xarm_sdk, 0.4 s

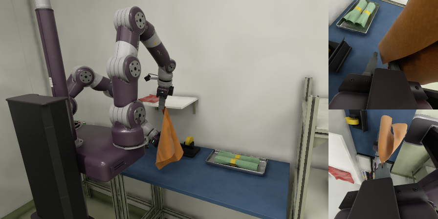R 382 -130 1203, 18 31 -93, -91 -30 -28, 2. L 441 -142 936, 9 -81 -58, -99 -11 0, 34. Base. Camera -502 -695 1480, 82 51 -27, 51 -86 -6
right.set_servo_cartesian([382.5, -130.1, 1202.8, -163.4, 13.2, -67.9])
right.set_gripper_position(15)
left.set_servo_cartesian([441.3, -142.5, 935.7, 179.9, -54.3, -83.4])
left.set_gripper_position(304)
base.move(0.0, 0.0, 0.0)

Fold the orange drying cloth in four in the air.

right.set_servo_cartesian([382.5, -130.1, 1203.0, -163.4, 13.2, -68.0])
right.set_gripper_position(0)
left.set_servo_cartesian([441.3, -142.5, 935.7, 179.9, -54.2, -83.4])
left.set_gripper_position(0)
